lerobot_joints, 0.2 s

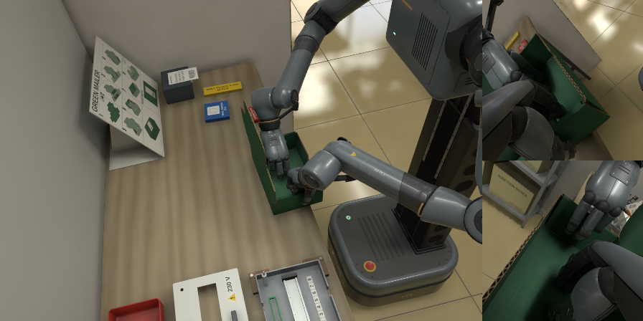R joints 27 39 -56 102 65 -54 -37, 450 -32 819, 0 -2 -100, 5 100 -2, 26, tips 17 26 123, 25 68 124, 6 69 125, -13 40 66. L joints 13 50 -49 119 50 -57 -37, 425 112 842, 16 14 -98, -7 99 13, 22, tips 17 -31 123, 26 -70 125, 6 -70 124, -13 -40 64. Torso joints 752. Base. Camera 607 727 1776, -3 -65 -76, -98 18 -12
{"right_j1.pos": 26.8, "right_j2.pos": 38.7, "right_j3.pos": -56.1, "right_j4.pos": 102.0, "right_j5.pos": 64.6, "right_j6.pos": -54.3, "right_j7.pos": -37.3, "right_grip.pos": 28, "right_thumb_x.pos": 16.8, "right_thumb_y.pos": 25.7, "right_thumb_z.pos": 123.3, "right_index_x.pos": 25.5, "right_index_y.pos": 68.3, "right_index_z.pos": 124.3, "right_middle_x.pos": 5.6, "right_middle_y.pos": 68.9, "right_middle_z.pos": 124.5, "right_ring_x.pos": -13.1, "right_ring_y.pos": 40.3, "right_ring_z.pos": 66.4, "left_j1.pos": 13.1, "left_j2.pos": 49.6, "left_j3.pos": -48.6, "left_j4.pos": 118.7, "left_j5.pos": 50.2, "left_j6.pos": -56.7, "left_j7.pos": -36.6, "left_grip.pos": 23, "left_thumb_x.pos": 17.3, "left_thumb_y.pos": -31.0, "left_thumb_z.pos": 122.6, "left_index_x.pos": 25.6, "left_index_y.pos": -70.4, "left_index_z.pos": 125.2, "left_middle_x.pos": 5.6, "left_middle_y.pos": -69.6, "left_middle_z.pos": 123.8, "left_ring_x.pos": -13.2, "left_ring_y.pos": -40.3, "left_ring_z.pos": 63.6, "t1.pos": 751.8, "forward.pos": 0.0, "left.pos": 0.0, "turn_left.pos": 0.0}

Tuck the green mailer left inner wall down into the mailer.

{"right_j1.pos": 27.0, "right_j2.pos": 37.7, "right_j3.pos": -57.1, "right_j4.pos": 100.0, "right_j5.pos": 63.5, "right_j6.pos": -54.3, "right_j7.pos": -37.0, "right_grip.pos": 35, "right_thumb_x.pos": 16.7, "right_thumb_y.pos": 25.8, "right_thumb_z.pos": 123.3, "right_index_x.pos": 27.4, "right_index_y.pos": 84.4, "right_index_z.pos": 126.0, "right_middle_x.pos": 5.6, "right_middle_y.pos": 68.4, "right_middle_z.pos": 125.5, "right_ring_x.pos": -13.2, "right_ring_y.pos": 40.3, "right_ring_z.pos": 66.5, "left_j1.pos": 13.3, "left_j2.pos": 49.9, "left_j3.pos": -48.4, "left_j4.pos": 118.1, "left_j5.pos": 51.0, "left_j6.pos": -56.7, "left_j7.pos": -37.1, "left_grip.pos": 20, "left_thumb_x.pos": 17.3, "left_thumb_y.pos": -30.9, "left_thumb_z.pos": 122.5, "left_index_x.pos": 25.7, "left_index_y.pos": -65.9, "left_index_z.pos": 124.5, "left_middle_x.pos": 5.6, "left_middle_y.pos": -69.3, "left_middle_z.pos": 123.6, "left_ring_x.pos": -13.1, "left_ring_y.pos": -40.3, "left_ring_z.pos": 64.0, "t1.pos": 750.9, "forward.pos": 0.0, "left.pos": 0.0, "turn_left.pos": 0.0}
